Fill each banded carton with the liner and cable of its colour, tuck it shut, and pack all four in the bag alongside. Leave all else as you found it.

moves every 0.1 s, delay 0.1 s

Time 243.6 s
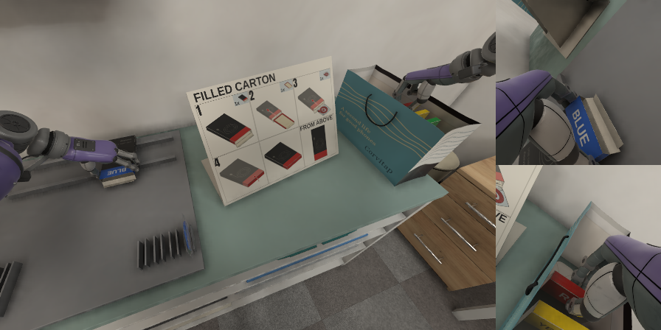C550 R612581373500600502466498594010t516533624i524558625m506558625r490543555e618530277 L406611340493597521405500468085t515501625i523401626m506401625r490459561e401556255 E481549

R500502500
Li500504500m500504500r500499498
hold
Lt500492501r500499498
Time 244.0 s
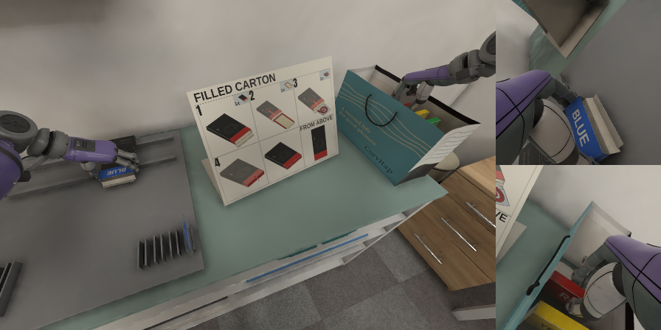C550 R612581373500600502466498594010t516533624i524558625m506558625r490543555e618531277 L406611340493597521405500468084t515501624i523401626m506402625r490458558e401556255 E481549

hold
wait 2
Rt499508498m500497499
hold
hold
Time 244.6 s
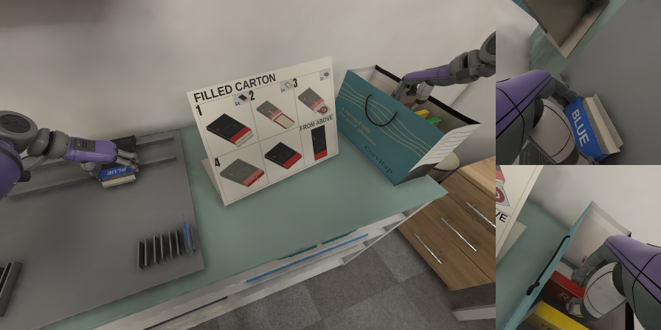C550 R612581373500600502466498594010t515533624i524558625m506558625r490543555e618531277 L406611340493597521405500468084t515501625i523402625m506402625r490457556e401556255 E481549

hold
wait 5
R500500500
hold
hold
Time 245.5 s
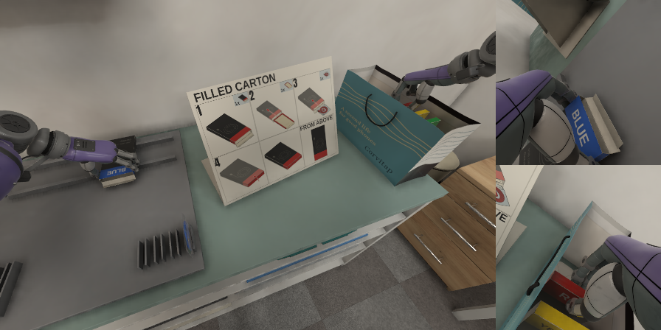C550 R612581373500600502466499594010t515533624i524558625m506558625r490543555e618530277 L406611340493597521405500468084t515501625i523402625m506402625r490457556e401556255 E481549

hold
R500500500
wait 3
Rt501506498i499497499m500497499
Rt500502499i500499499m500499499
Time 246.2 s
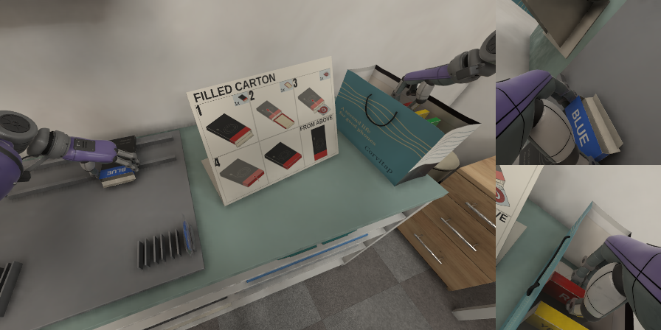C550 R612581373500600501466499594010t515533624i524558625m506558625r490543555e618530277 L406611340493597521405500468084t515501625i523402625m506402625r490457556e401556255 E481549

Rt500499500i500501500m500501500
Rt500499500i500501500
Rt500498500i500502500m500502500
Rt500498500i500503500m500503500
